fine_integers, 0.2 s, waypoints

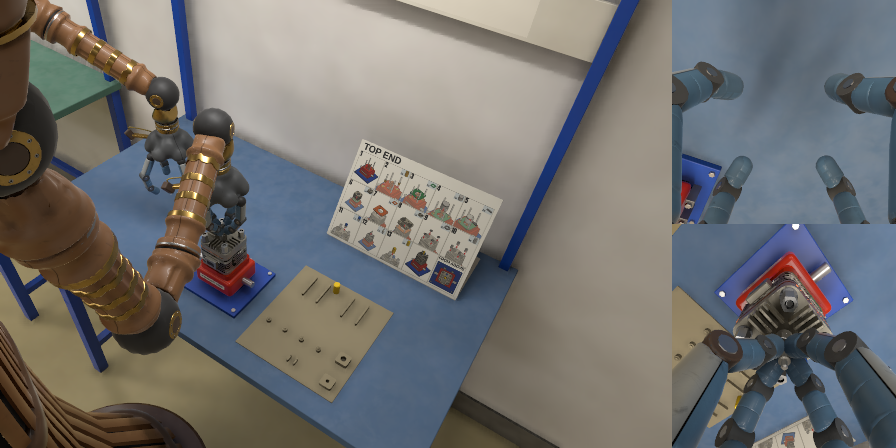R 478 83 204, 0 0 -100, 90 43 0, 6, tips 0 -13 179, 13 0 179, 0 13 179, -13 1 179. L 499 396 115, 0 0 -100, -1 100 0, 101, tips 0 60 179, 61 0 179, 0 -60 179, -60 0 179. Base. Camera 73 -745 1108, 49 52 -69, 78 -62 9
47813,8285,20395,-16804,-26543,-66,621,0,-1275,17873,1301,33,17879,9,1306,17928,-1278,74,17879,49947,39615,11490,161,-31375,13,10099,0,6032,17865,6055,49,17904,-17,-6028,17863,-6036,36,17879,0,0,0

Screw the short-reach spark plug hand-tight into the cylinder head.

47738,8284,20430,-21861,-22582,-40,0,0,-673,17556,316,9,17365,-16,252,17369,-282,-215,17282,49917,39604,11507,160,-31377,11,10082,0,6038,17862,6155,47,17902,-16,-5998,17859,-6047,36,17874,-6,-5,0
